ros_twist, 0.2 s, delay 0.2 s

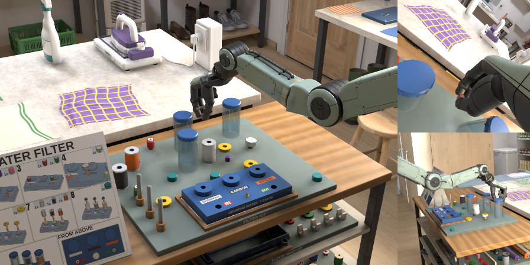R 812 330 98, 1 0 -100, 96 28 1, 5, tips 20 43 149, 31 66 150, 8 67 150, -14 51 68. Base. Camera -702 812 927, 83 -26 -49, -29 -96 0

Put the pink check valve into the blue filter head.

twist: {linear: {x: -0.148, y: -0.033, z: 0.035}, angular: {x: -0.01, y: 0.00, z: 0.21}}
gripper: {position: 0.000}
thumb: {thumb_x: 0.000, thumb_y: 0.005, thumb_z: -0.001}
index: {index_x: 0.000, index_y: 0.000, index_z: 0.000}
middle: {middle_x: 0.000, middle_y: 0.000, middle_z: 0.000}
ring: {ring_x: 0.000, ring_y: 0.000, ring_z: 0.000}
cmd_vel: {linear: {x: 0.000, y: 0.000}, angular: {z: 0.00}}
